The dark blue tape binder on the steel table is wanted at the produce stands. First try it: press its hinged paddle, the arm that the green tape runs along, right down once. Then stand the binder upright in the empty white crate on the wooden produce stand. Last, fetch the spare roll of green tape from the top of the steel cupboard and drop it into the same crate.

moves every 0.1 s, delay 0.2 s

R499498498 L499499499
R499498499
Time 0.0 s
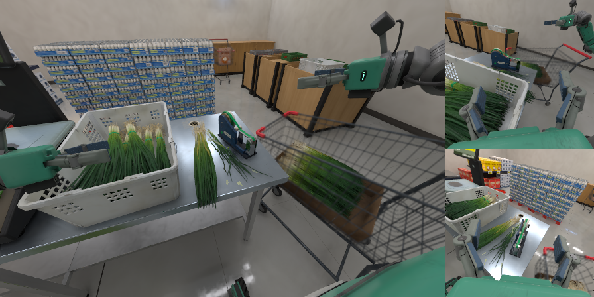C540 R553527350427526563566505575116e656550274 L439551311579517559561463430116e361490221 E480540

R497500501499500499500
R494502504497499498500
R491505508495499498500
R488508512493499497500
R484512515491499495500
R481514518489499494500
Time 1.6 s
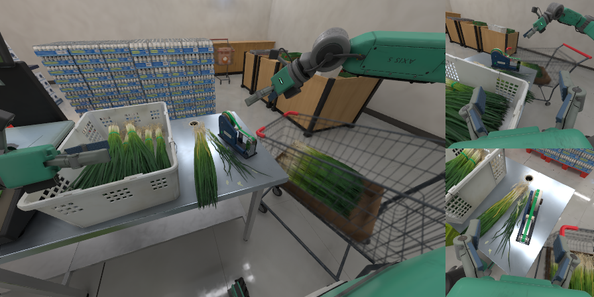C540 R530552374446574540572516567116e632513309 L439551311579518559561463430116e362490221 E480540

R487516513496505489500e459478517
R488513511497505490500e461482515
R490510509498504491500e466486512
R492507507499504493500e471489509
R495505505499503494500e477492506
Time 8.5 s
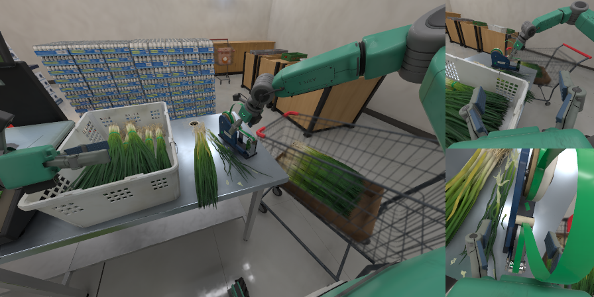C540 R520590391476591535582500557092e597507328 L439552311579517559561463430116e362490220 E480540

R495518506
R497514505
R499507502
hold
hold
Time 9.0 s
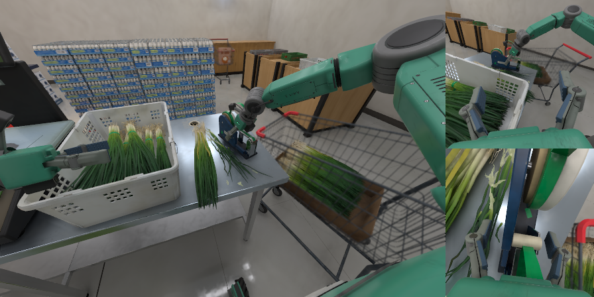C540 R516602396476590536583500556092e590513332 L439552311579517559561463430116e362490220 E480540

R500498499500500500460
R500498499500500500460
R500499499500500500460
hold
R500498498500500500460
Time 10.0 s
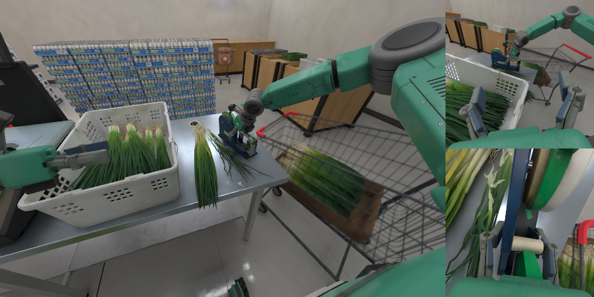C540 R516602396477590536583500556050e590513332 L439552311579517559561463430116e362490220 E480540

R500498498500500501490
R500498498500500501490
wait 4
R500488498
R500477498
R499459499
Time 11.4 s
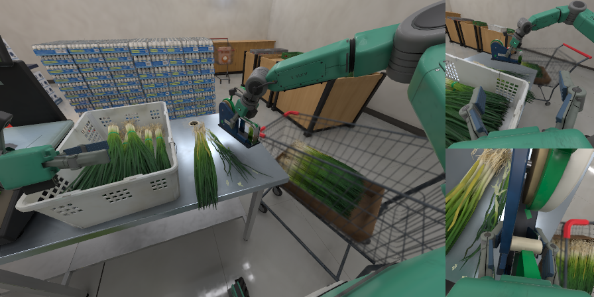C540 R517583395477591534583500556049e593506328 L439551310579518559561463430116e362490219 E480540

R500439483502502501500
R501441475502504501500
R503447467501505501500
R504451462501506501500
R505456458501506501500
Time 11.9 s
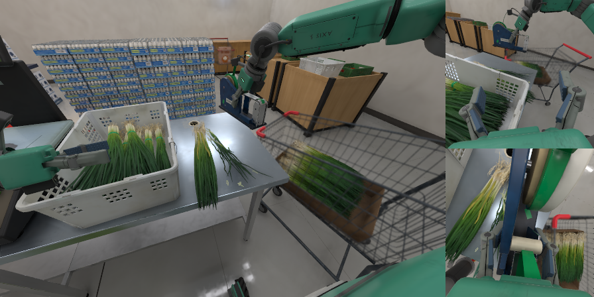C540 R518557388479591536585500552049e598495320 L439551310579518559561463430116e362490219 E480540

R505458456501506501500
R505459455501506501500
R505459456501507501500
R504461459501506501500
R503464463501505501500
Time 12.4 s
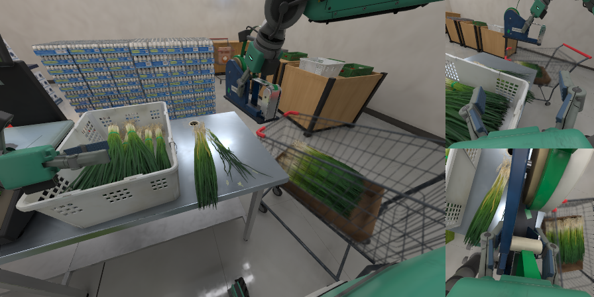C540 R521539367482591538591500542049e605484309 L439551310579518559561463430116e362490220 E480540

R502471471501504501500
R502477480501503500500
R501484489
hold
R500492498501500501500
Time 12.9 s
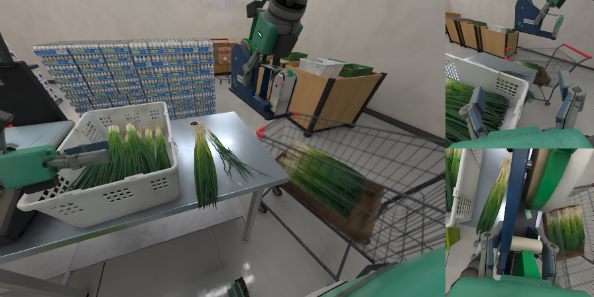C540 R523528353486591539594500535049e609477300 L439551311579518559561463430116e362490220 E480540

hold
R500492497
hold
R499492496
R498491495501500501500
hold
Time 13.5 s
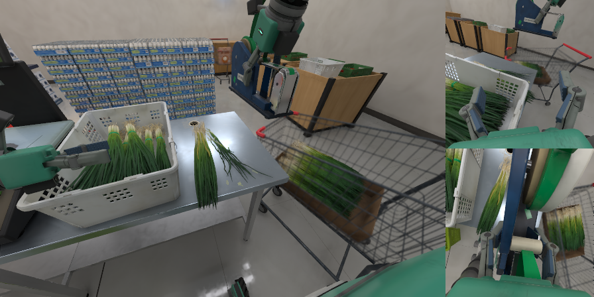C540 R522527353485591539594500534049e609477299 L439552311579518559561463430116e362490220 E480540

hold
hold
hold
B497499496
B489496488
B480492477
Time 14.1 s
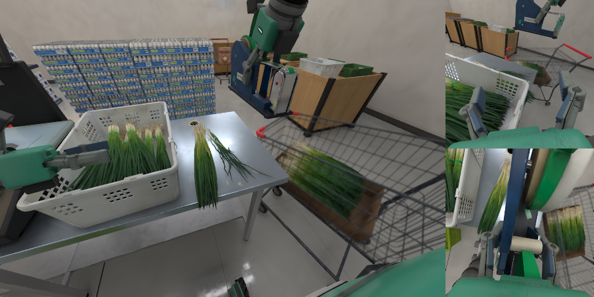C540 R522527353485591539594501534049e610477299 L439552311579518559561462430116e362490220 E480540

B470488467
R507492495 B462485458
B454483449
B447481441
B441480435
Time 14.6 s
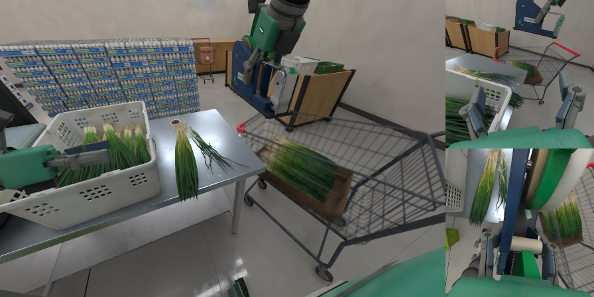C540 R523527352485591539594501534049e608477303 L440552311579517559561462430116e361490219 E480540

B437479430
B434478426
B432478424
B433478425
B434478426
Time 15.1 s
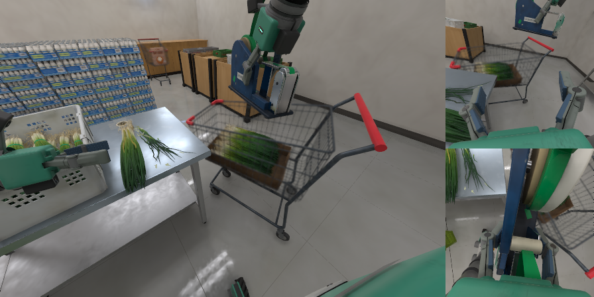C540 R522527352485591539594501534049e604477304 L439552310579518559561463430116e359490218 E480540

B436478429
B440479433
B446481440
B453483447
B460485455
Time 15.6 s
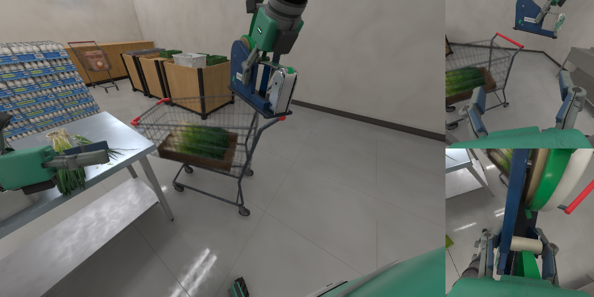C540 R521527352485591539594501535049e603477304 L438551310579518559561463430116e358490219 E480540

B469488464
B478492474
B487495485
B495497494
B500493495
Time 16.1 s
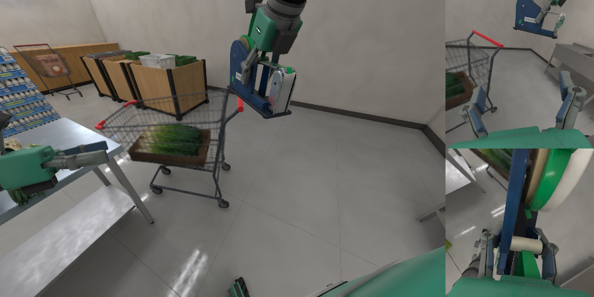C540 R521527352485591539594501535049e607476300 L438551311579518559561463430116e360490220 E480540

B501484489
B501472482
B500463476
B500454470
B499447464
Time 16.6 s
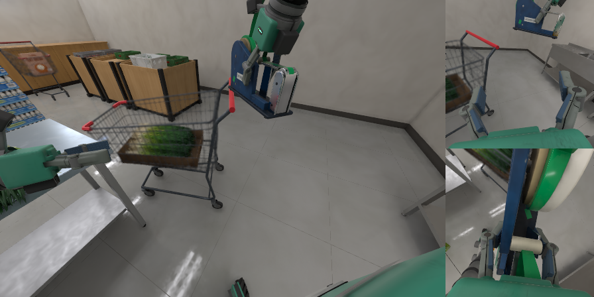C540 R523526353486591539594500534049e610477301 L440552311579517559560462430116e364490219 E480540

B499441459
B499437455
B499433453
B498430451
B497429450
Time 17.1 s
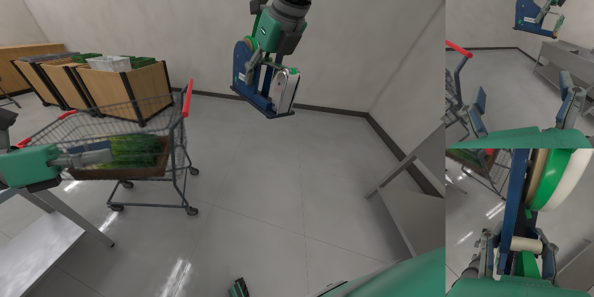C540 R523527353485591539594501534049e607478300 L440552311579518559561463430116e360490217 E480540

B498430451
B498431452
B498435455
B498440458
B499446462
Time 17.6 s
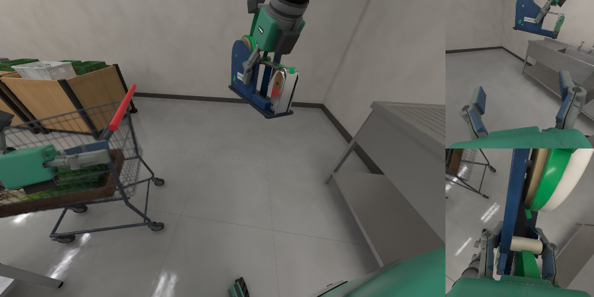C540 R522527353485591539594501534049e605477299 L439552310579518559561463430116e358490216 E480540

B500453467
B500462474
B500472480
B500482487
B500491494
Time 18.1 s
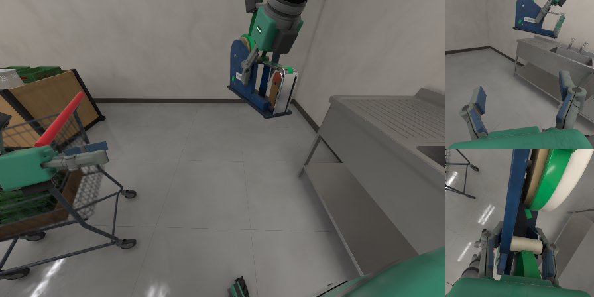C540 R521527352484591539594501535049e606476298 L437551310579518559561463430116e359490218 E480540

B502497498
B507499500
B513498501
B519495502
B525493502
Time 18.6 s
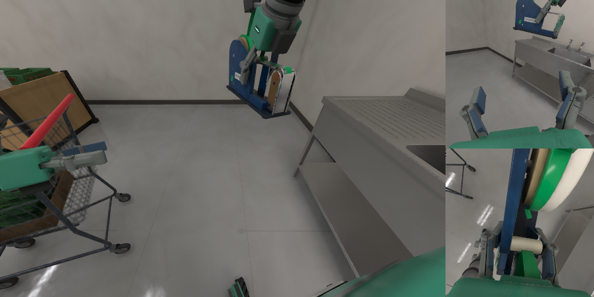C540 R521527352485591539594500535049e607476299 L438551310579517559561463430116e361490219 E480540

B531492502
B536491502
B541491502
B546490503
B551489503
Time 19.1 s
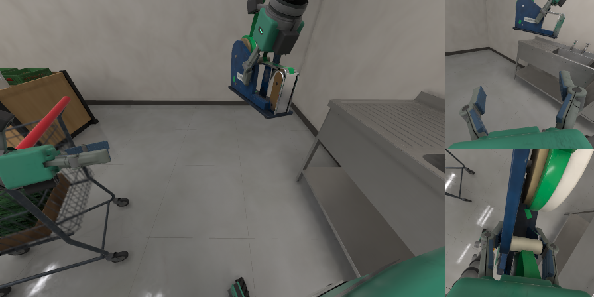C540 R522527353485591539594501534049e609477300 L439551311579518559561463430116e362490221 E480540

B555488503
B559487503
B562486504
B565485504
B568484504
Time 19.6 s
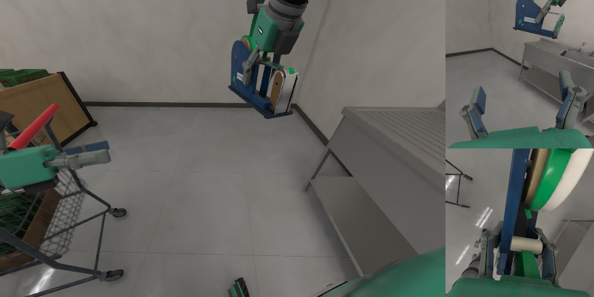C540 R522527353485591539594501534049e610477296 L439552311579517559561463430116e362490217 E480540

B571483504
B573483504
B574483504
B574483504
B574483504
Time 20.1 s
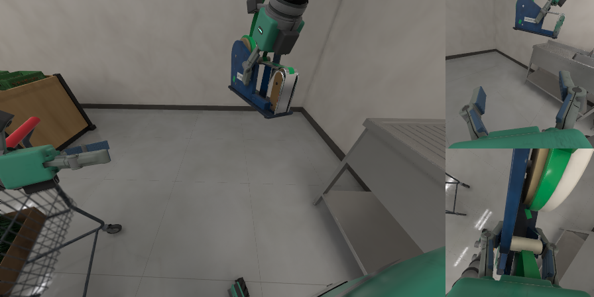C540 R522527353485591539594501534049e610477295 L439552311579518559561463430116e362490216 E480540

B575483504
B574483504
B572483504
B571484504
B569484504
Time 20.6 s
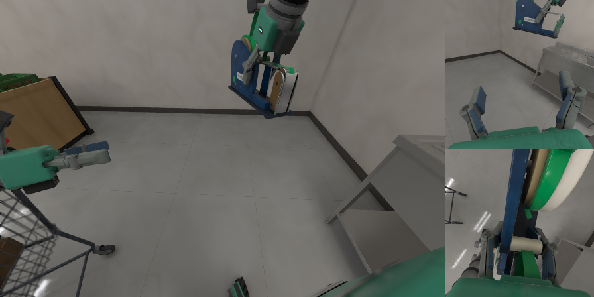C540 R522527353485591539594501534049e609477299 L439552311579518559561462430116e362490220 E480540

B566485504
B564485503
B560486503
B556487503
B552488503
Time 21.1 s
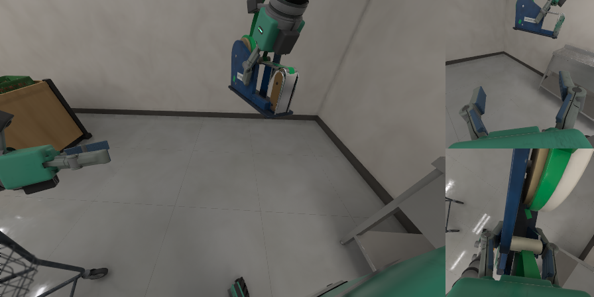C540 R522527352485591539594501534049e609477299 L439552311579518559561463430116e362490220 E480540

B548489503
B543490503
B537492502
B532493501
B526494501
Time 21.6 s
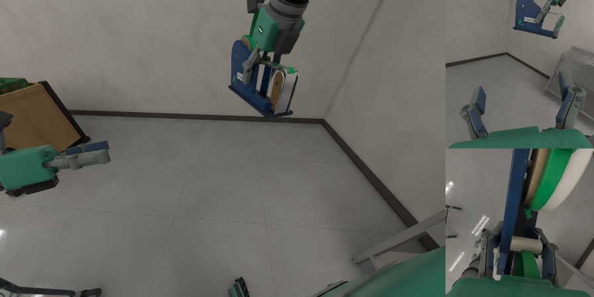C540 R522527352485591539594501534049e609477298 L439552310579518559561462430116e362490219 E480540

B520495501
B514496501
B509498501
hold
B504500502
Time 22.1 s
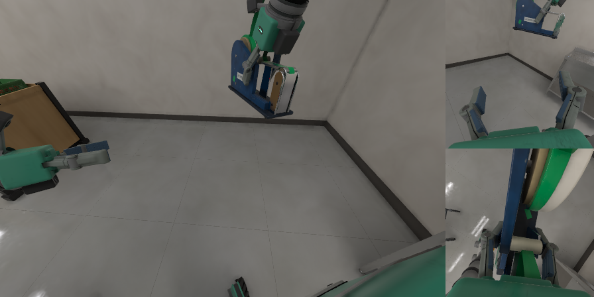C540 R522527352485591539594501534049e609477298 L439552310579518559561463430116e362490219 E480540

B508499504
B514497507
B520496510
B526496513
B531495516
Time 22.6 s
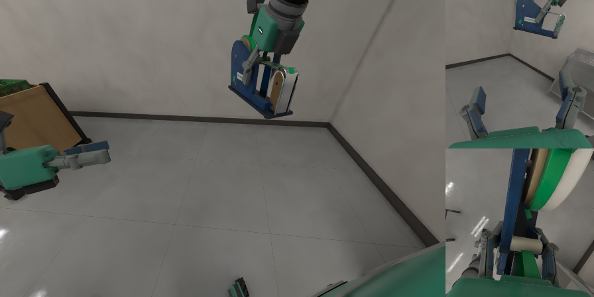C540 R522527353485591539594501534049e609477300 L439552311579517559561463430116e362490221 E480540

B536494519
B542494521
B547493524
B550493526
B554492528
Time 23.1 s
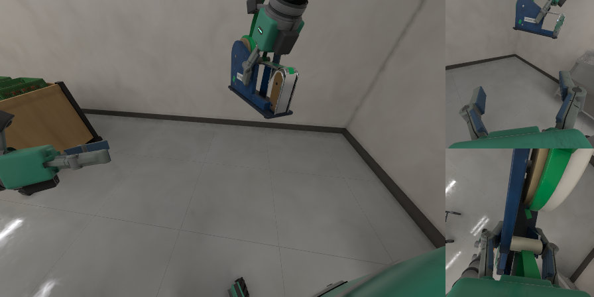C540 R522527353485591539594501534049e609477300 L439551311579518559561463430116e361490220 E480540

B559492530
B563491532
B565491533
B568490534
B571490536
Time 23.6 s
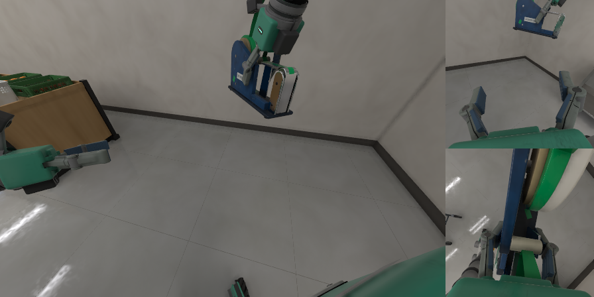C540 R522527353485591539594501534049e609477299 L439552311579518559561463430116e361490220 E480540

B573490538
B574490538
B575490538
B576490539
B576490539
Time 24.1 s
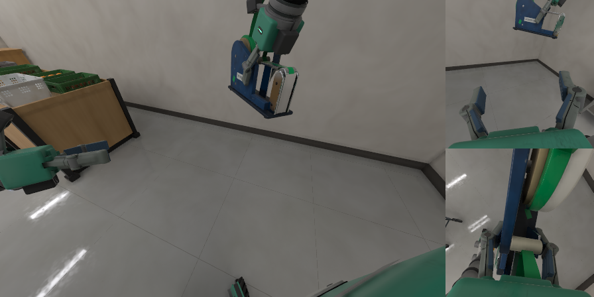C540 R522527353485591539594501534049e610477294 L439552311579518559561463430116e362490218 E480540

B577489539
B576489538
B574490538
B573490538
B571490536
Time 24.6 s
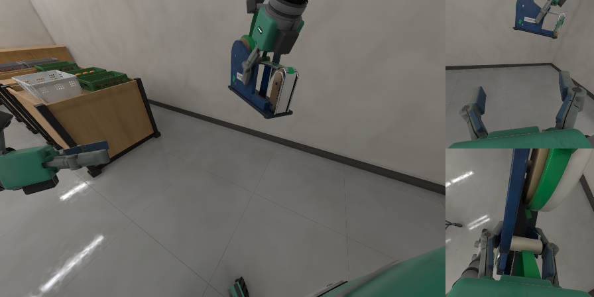C540 R522527353485591539594501534049e609477299 L439552310579518559561463430116e361490219 E480540

B569490535
B566491534
B563491533
B559492530
B556492528
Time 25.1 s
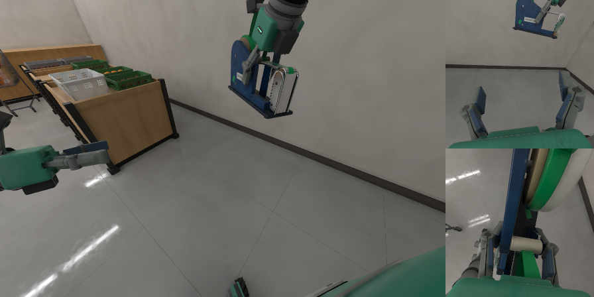C540 R522527352485591539594501534049e610477294 L439552310579518559561463430116e362490218 E480540

B552493526
B547493525
B543493522
B538494519
B533495517
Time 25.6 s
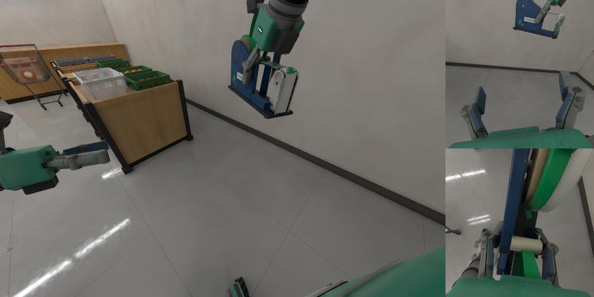C540 R522527352485591539594501534049e610477295 L439552310579518559561462430116e362490218 E480540

B527496514
B522496511
B516497508
B510498506
B505500503
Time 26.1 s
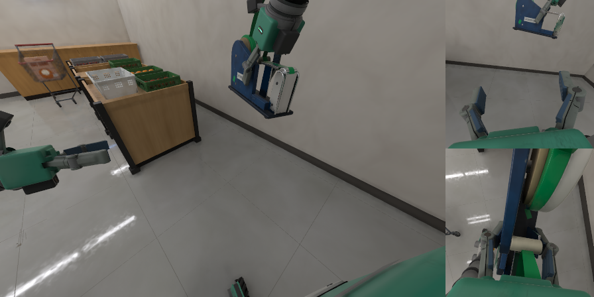C540 R522527352485591539594501534049e609477299 L439552310579518559561462430116e362490219 E480540

B503500502
B506501504
B512501507
B519502510
B524503514
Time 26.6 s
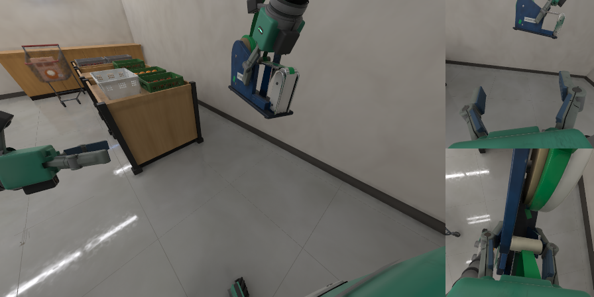C540 R522527353485591539594501535049e609477300 L439551311579518559561463430116e361490221 E480540

B530504518
B535505521
B540505524
B545506527
B550506530
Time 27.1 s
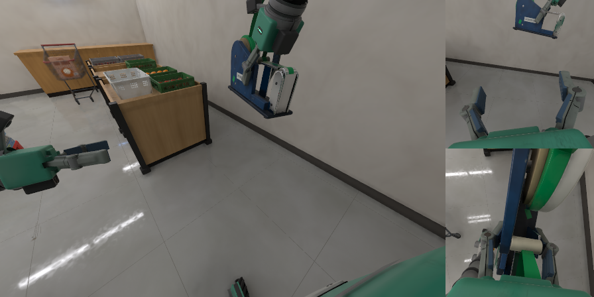C540 R522527353485591539594501534049e608477300 L438551311579518559561463430116e361490220 E480540

B555507532
B558508534
B562509537
B565509539
B568510541
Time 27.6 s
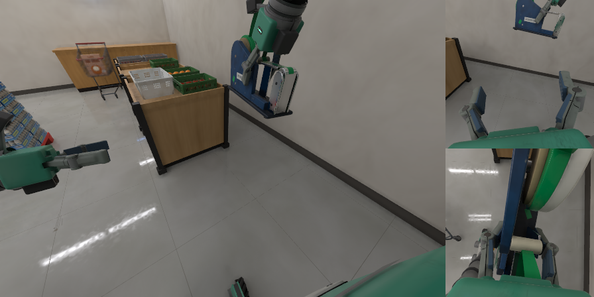C540 R522527353485591539594501534049e611477295 L438552311579518559561463430116e362490219 E480540

B570510542
B572511543
B574511544
B575511545
B576511545
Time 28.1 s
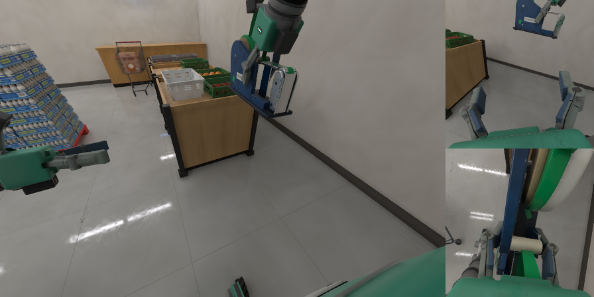C540 R522527352485591539594501534049e608477299 L438551310579518559561463430116e361490219 E480540

B576511545
B576511545
B575511545
B574511544
B573511543
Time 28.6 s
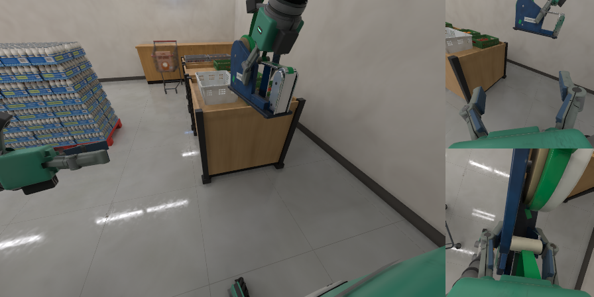C540 R522527352485591539594501534049e611477294 L438552310579518559561463430116e363490218 E480540

B570510542
B568510541
B565509539
B561509537
B558508535
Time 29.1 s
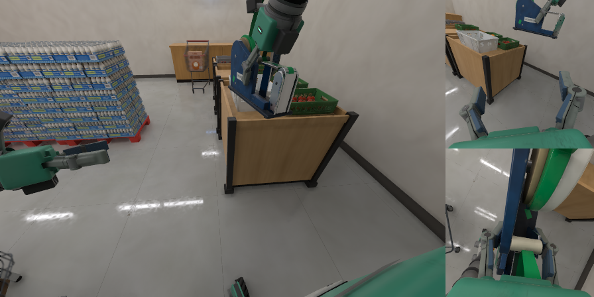C540 R522527352485591539594501534049e611477294 L438552310579518559561463430116e363490218 E480540

B554507532
B550507530
B545506527
B540505524
B535504521
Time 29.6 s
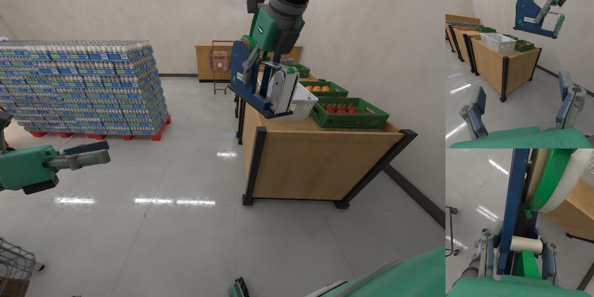C540 R522527352485591539594501534049e609477298 L439552310579518559561462430116e362490219 E480540

B529504517
B524503514
B519502511
B513501508
B507501504
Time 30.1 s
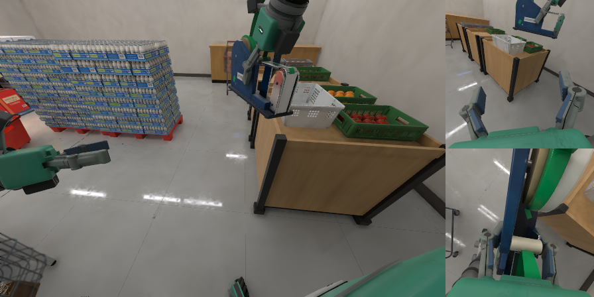C540 R522527352485591539594501534049e610477299 L439552310579518559561462430116e362490219 E480540

hold
B504500498
B510500496
B517500493
B522501491
